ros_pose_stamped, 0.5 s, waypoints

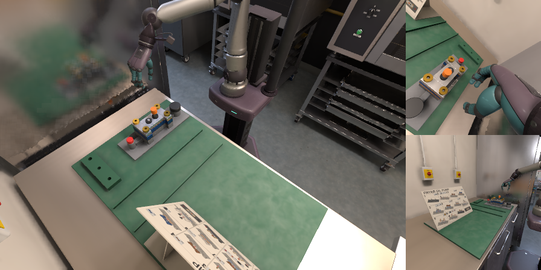R 442 -198 224, 0 0 -100, 98 18 0, 44, tips 15 18 124, 24 76 125, 7 76 125, -10 40 66, -21 39 60. Base. Camera 849 449 817, -47 -38 -79, -65 76 2
pose: {position: {x: 0.4424, y: -0.1983, z: 0.2236}, orientation: {x: 0.642, y: 0.767, z: 0.001, w: 0.002}}
gripper: {position: 0.0437}
thumb: {thumb_x: 0.0149, thumb_y: 0.0175, thumb_z: 0.1245}
index: {index_x: 0.0236, index_y: 0.0761, index_z: 0.1254}
middle: {middle_x: 0.0065, middle_y: 0.0764, middle_z: 0.1254}
ring: {ring_x: -0.0097, ring_y: 0.0404, ring_z: 0.0658}
little: {little_x: -0.0215, little_y: 0.0389, little_z: 0.0597}
base: {forward: 0.0000, left: 0.0000, turn_left: 0.000}

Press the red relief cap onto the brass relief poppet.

finished: true
